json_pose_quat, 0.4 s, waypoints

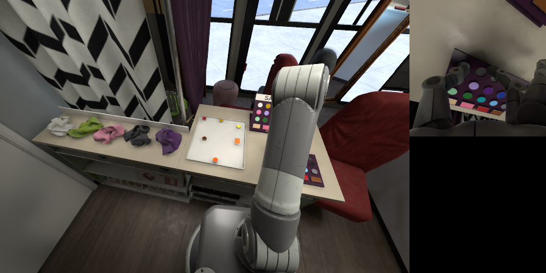R 552 -242 46, 2 -5 -100, 31 -95 5, 38, tips 0 -31 175, 30 123 159, 0 30 178, -30 124 157. Base. Camera 13 166 771, 62 6 -78, 10 -99 0
{"arm": {"position": [0.552, -0.242, 0.046], "rotation": [0.024, 0.987, 0.158, 0.005], "gripper": 0.038, "thumb": [0.000, -0.031, 0.175], "index": [0.030, 0.123, 0.159], "middle": [0.000, 0.030, 0.178], "ring": [-0.030, 0.124, 0.157]}, "base": [0.000, 0.000, 0.000]}

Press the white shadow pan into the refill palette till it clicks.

{"arm": {"position": [0.552, -0.244, 0.037], "rotation": [0.028, 0.987, 0.157, 0.004], "gripper": 0.039, "thumb": [0.000, -0.032, 0.176], "index": [0.030, 0.124, 0.157]}}
